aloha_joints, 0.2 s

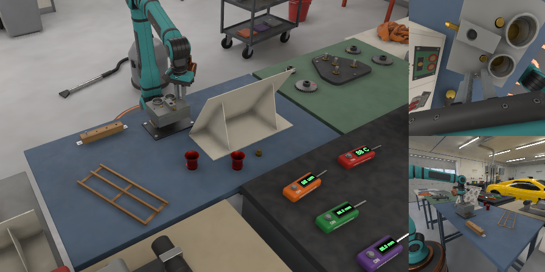R joints -14 -13 111 0 81 -134, 510 116 128, 0 0 -100, -53 -85 0, 18. Base. Camera 1912 -6 1030, -77 12 -62, 16 99 0
[-0.251, -0.223, 1.942, 0.001, 1.418, -2.338, 0.16, 0.000, 0.000, 0.000]

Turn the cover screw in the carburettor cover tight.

[-0.251, -0.222, 1.942, 0.002, 1.420, -2.853, 0.16, 0.000, 0.000, 0.000]
